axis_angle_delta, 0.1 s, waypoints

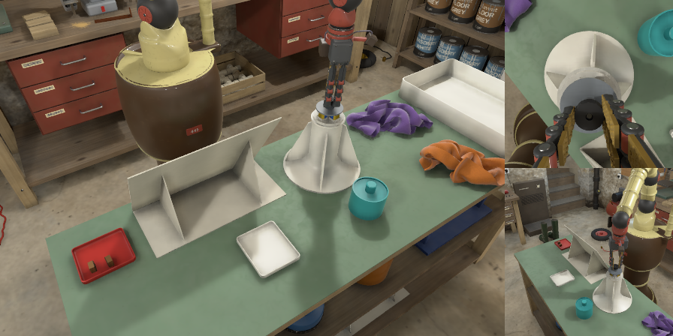R 562 290 1049, 0 0 -100, 87 -50 0, 31. Camera 1241 -362 1637, -63 36 -68, 51 86 -2

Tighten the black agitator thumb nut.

position: 0.0 0.0 0.1; rotation: -0.02 0.25 0.97 0.3; gripper: 4.3
